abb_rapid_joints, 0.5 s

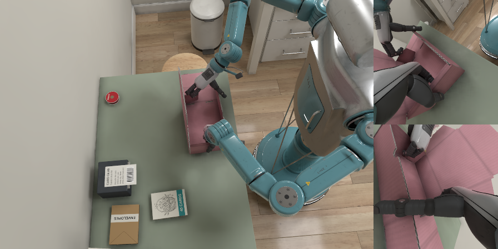R joints 103 44 -113 117 28 -48 63, 549 -133 53, 29 -8 -95, 79 58 19, 72, tips 99 -18 81, 23 66 97, 5 71 103. L joints 86 33 -85 95 77 -65 -31, 531 105 29, 20 29 -94, -5 96 29, 2, tips 14 -31 123, 18 -51 120, 7 -45 63. Torso joints 245. Base. Camera 603 563 1143, 0 -45 -89, -100 8 -4
T_ROB_R: MoveAbsJ [102.7,44.2,-113.3,116.7,27.9,-48.3,63.3], vmax, fine, tool0;
T_ROB_R: g_MoveTo 71.7;
T_ROB_R: Set_thumb [99.3,-18.1,81.1];
T_ROB_R: Set_index [22.7,66.4,96.8];
T_ROB_R: Set_middle [4.7,70.9,102.7];
T_ROB_L: MoveAbsJ [86.1,32.7,-85.1,94.7,77.3,-64.8,-30.7], vmax, fine, tool0;
T_ROB_L: g_MoveTo 1.5;
T_ROB_L: Set_thumb [14.5,-31.5,123.4];
T_ROB_L: Set_index [18.0,-50.6,119.8];
T_ROB_L: Set_middle [6.7,-45.4,62.9];
Set_torso [244.8];
Set_base [0.0,0.0,0.0];

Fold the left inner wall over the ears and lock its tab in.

T_ROB_R: MoveAbsJ [102.4,44.0,-113.8,116.3,28.2,-48.3,63.0], vmax, fine, tool0;
T_ROB_R: g_MoveTo 70.4;
T_ROB_R: Set_thumb [97.8,-18.8,82.8];
T_ROB_R: Set_index [22.6,66.0,96.4];
T_ROB_R: Set_middle [4.4,68.1,102.6];
T_ROB_L: MoveAbsJ [85.2,34.9,-83.7,95.8,79.3,-63.5,-32.3], vmax, fine, tool0;
T_ROB_L: g_MoveTo 0.0;
T_ROB_L: Set_thumb [16.5,-39.8,121.0];
T_ROB_L: Set_index [17.4,-53.6,121.1];
T_ROB_L: Set_middle [6.9,-46.1,63.8];
